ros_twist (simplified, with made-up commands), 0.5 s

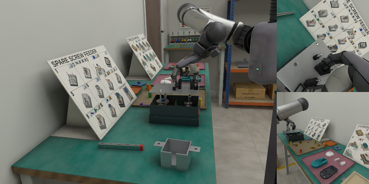R 397 26 138, 0 -2 -100, 94 -35 1, 46, tips 13 7 104, 21 67 105, 5 66 106, -8 36 47. Base. Camera 614 802 369, -6 -95 -30, -99 8 -6

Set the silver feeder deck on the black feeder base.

twist: {linear: {x: -0.001, y: 0.000, z: -0.025}, angular: {x: 0.00, y: 0.00, z: 0.01}}
gripper: {position: 0.031}
thumb: {thumb_x: 0.000, thumb_y: 0.000, thumb_z: 0.000}
index: {index_x: 0.000, index_y: 0.000, index_z: 0.000}
middle: {middle_x: 0.000, middle_y: 0.000, middle_z: 0.000}
ring: {ring_x: 0.000, ring_y: 0.000, ring_z: 0.000}
cmd_vel: {linear: {x: 0.000, y: 0.000}, angular: {z: 0.000}}
